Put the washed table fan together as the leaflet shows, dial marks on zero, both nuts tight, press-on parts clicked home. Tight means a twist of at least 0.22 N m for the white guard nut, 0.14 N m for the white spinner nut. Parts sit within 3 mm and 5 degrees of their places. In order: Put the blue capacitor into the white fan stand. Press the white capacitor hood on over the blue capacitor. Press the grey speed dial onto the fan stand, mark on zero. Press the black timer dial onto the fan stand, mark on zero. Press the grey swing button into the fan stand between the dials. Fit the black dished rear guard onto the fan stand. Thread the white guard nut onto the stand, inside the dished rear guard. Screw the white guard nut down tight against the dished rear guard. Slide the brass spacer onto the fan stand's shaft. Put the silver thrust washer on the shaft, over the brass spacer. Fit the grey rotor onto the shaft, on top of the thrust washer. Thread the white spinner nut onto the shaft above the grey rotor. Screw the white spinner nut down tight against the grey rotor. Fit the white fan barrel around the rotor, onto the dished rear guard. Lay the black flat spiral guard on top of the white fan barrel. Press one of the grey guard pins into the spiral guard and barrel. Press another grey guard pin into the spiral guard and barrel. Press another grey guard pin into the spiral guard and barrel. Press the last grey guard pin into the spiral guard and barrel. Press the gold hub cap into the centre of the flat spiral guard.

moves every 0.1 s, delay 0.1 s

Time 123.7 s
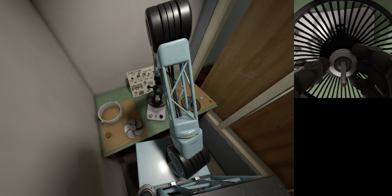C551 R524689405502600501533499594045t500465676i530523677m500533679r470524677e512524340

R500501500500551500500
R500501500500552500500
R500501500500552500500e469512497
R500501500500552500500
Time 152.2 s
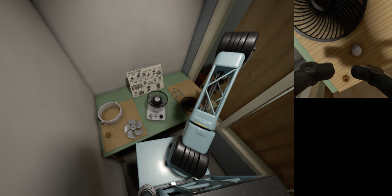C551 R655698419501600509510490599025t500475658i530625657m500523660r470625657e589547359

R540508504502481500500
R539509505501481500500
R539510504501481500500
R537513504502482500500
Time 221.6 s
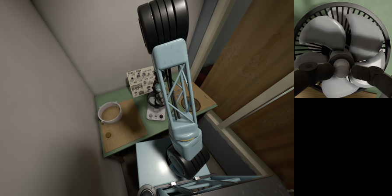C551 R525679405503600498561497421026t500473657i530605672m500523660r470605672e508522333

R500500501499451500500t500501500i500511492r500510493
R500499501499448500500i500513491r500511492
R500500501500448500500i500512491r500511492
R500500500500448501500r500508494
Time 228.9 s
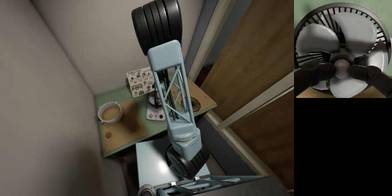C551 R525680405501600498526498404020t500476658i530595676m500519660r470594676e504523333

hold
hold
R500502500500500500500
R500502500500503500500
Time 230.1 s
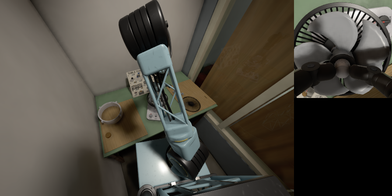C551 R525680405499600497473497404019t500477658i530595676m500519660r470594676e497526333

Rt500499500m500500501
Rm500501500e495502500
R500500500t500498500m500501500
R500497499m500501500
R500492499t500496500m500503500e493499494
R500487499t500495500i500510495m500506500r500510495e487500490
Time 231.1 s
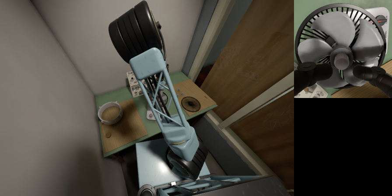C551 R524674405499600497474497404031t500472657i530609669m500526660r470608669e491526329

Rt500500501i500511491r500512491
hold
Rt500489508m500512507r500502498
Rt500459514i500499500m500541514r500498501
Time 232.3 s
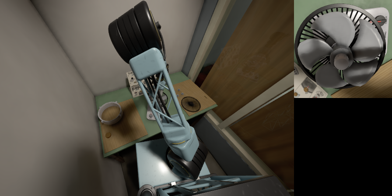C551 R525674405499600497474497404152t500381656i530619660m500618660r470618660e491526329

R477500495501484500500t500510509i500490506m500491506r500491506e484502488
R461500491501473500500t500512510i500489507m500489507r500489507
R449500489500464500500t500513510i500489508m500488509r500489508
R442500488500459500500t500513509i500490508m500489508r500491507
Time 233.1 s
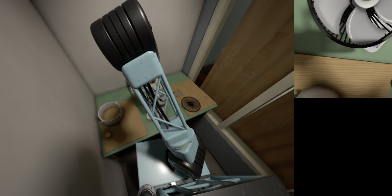C551 R491674398502600499554498416152t500403673i530598674m500597674r470599673e485523317

R437500487500455501500i500490502m500488502r500488503
R436501486500456501500t500500499i500493501m500489500r500488501
R436500486500456501500t500496500i500495500m500496500r500495500
R436500486500455501500t500497500i500495500m500497500r500496500
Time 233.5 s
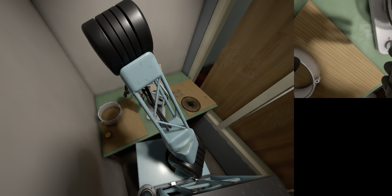C551 R465674392502600500594498466146t500413676i530584678m500582679r470584679e483523313

R437500486499455501500t500502500m500499500
R437500486499456501500t500505500
R437501487499456502500t500505500
R437501486499455502500t500505500
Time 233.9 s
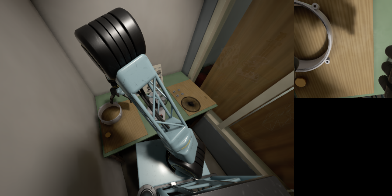C551 R438675387503600500596497530144t500412676i530579678m500579678r470580679e478526313

R438502487500456501500t500501500r500501500
R445509489500462501500t500505501i500497500m500497500r500497500
R456518490499469501500t500501500i500501500m500501500r500500499
R475523495499482501500t500503500i500499500m500499500r500499500
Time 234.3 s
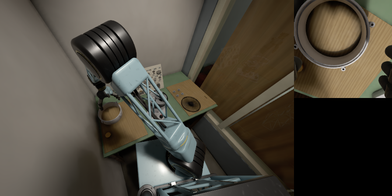C551 R413676382502600501561498580140t500416676i530579678m500579678r470580679e472532316

R491522499i500502500m500502500r500501500
R500515500r500501500
hold
hold
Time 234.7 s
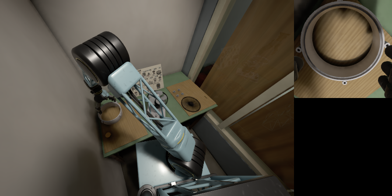C551 R406684380502600500547499588137t500419676i530579678m500579678r470579678e467538319

R501499500500500501500
hold
R501500500
hold
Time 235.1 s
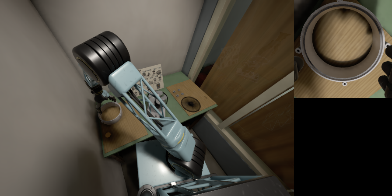C551 R406685380501600500547500588137t500419676i530580678m500580678r470579678e467538320

hold
R500514499
R500529499
R500545499
R500549500
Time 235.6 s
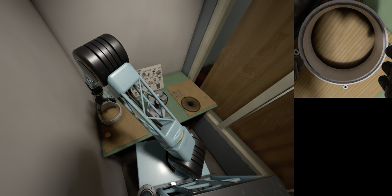C551 R406690380501600500547500588138t500419676i530580678m500580678r470579678e465541321

R501543500
R500532501501500501500
R500521500
R501516499t500497500i500502500m500502500r500502500
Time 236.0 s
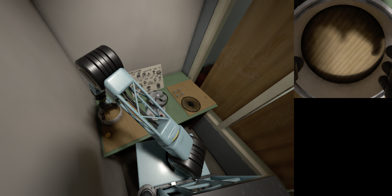C551 R406708380501600500547500588138t500419676i530580678m500580678r470579678e459550326

R500509500t500494500i500505500m500505500r500506500
Rt500491500i500508500m500509500r500509500
Rt500489499i500510499m500510499r500510499
Rm500507499r500507499
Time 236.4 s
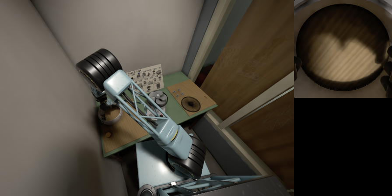C551 R406712380500600500547499588148t500413676i530585678m500585678r470585678e457553327

Rt500494498i500505499m500504499r500506498
Rt500493497i500506498r500507498
Rt500492496i500507498r500508497
Rt500491495i500508497r500509497
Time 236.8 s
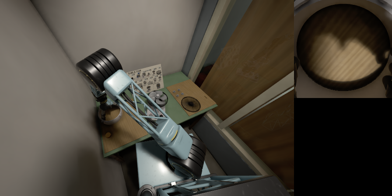C551 R406712380500600500547500588152t500411677i530588679m500592677r470588679e457553328

Rt500490495r500510496
Rt500488494i500509496r500510495
Rt500487494i500510496r500511495
Rt500486493i500511495r500512494
Rt500485492r500513494
Rt500484492i500512494r500514494
Rt500484492i500513493r500515493
Ri500514493r500516492
Ri500515493r500517492
Rt500485493i500516493r500518492
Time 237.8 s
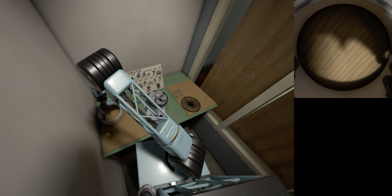C551 R406712380500600500547500588152t500411676i530588678m500593677r470588679e458553328

Ri500517492r500518491
Rt500485493i500517492r500519491
Ri500517491r500519490
Rt500485493i500518491r500520490
Ri500518491
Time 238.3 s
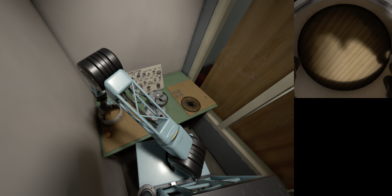C551 R406712380500600499547501588152t500413677i530590678m500593677r470589678e458553328

Ri500518491r500520490
Ri500519491r500521489
hold
Ri500519491r500521489
Rr500521489
Ri500518490
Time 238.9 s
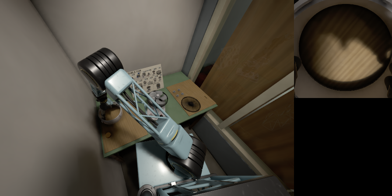C551 R406712380499600499547501588152t500414678i530592678m500593677r470591678e458553329

Rt500482492r500521489
Ri500518490
hold
Rt500481491i500518491r500521489
Rt500480491
hold
Rt500479490r500520488
Rt500478490
Rt500478489
R501500500t500477489
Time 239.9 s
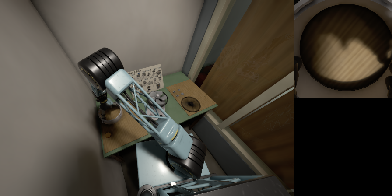C551 R406712380499600499547501588152t500415679i530593677m500593677r470592677e458553329

R501497500t500477488
R501492500t500476488r500521489
R501479500t500475487
R503465500t500474486
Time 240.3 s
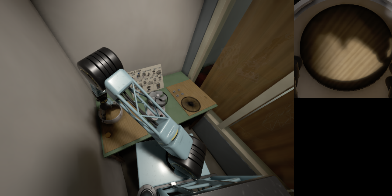C551 R407711380500600500547500588152t500416679i530593677m500593677r470592677e458552328

R511452503501501500500t500473486
R522447505500503500500t500472485
R537450509500505500500
R549457511499506499500t500472485
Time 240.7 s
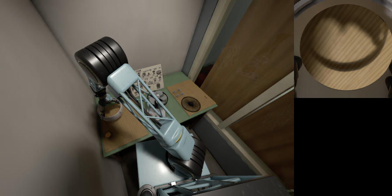C551 R411694381500600501548499588152t500415679i530593677m500593677r470592677e466540322

R556467512499507499500t500471485
R559473513499508500500t500471484
R562477514500508500500t500470484
R562477514500508499500i500518490r500522488
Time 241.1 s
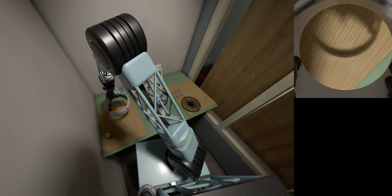C551 R432679385500600500557500582152t500415678i530592678m500593677r470592677e482527320

R562477513500507499500
R561477513499507500500
R562476514499508500500r500523488
R562476514500508499500
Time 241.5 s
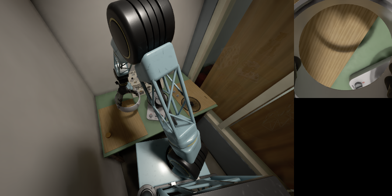C551 R458670391499600500565500576152t500414678i530591677m500593677r470591678e497519318

R561477513500508499500i500519489
R561477513500508499500r500524487
R561477514500508500500t500471484i500520489r500524486
R561477514500507500500
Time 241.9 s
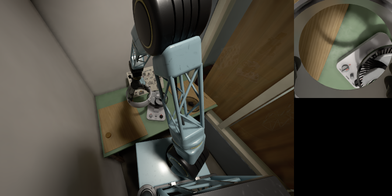C551 R483661396499600500573500568152t500414678i530591677m500593677r470591678e510512315

R561477513499507499500t500470484
R561479514499508499500r500525486
R558491514500508499500i500521490r500525486
R553507512500507499500t500471484r500526485
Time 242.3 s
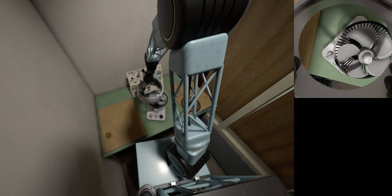C551 R508652401499600500580501560152t500413678i530591677m500593677r470591678e521509313

R534528507500504499500
R515540503i500521489
R503538500
R500528500t500469483i500521488r500526485e489510517
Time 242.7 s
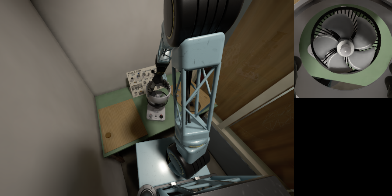C551 R523661405499600499584501554152t500414678i530592678m500593677r470592678e522512321

R500514500
hold
R499499500t500468482
Rr500526484
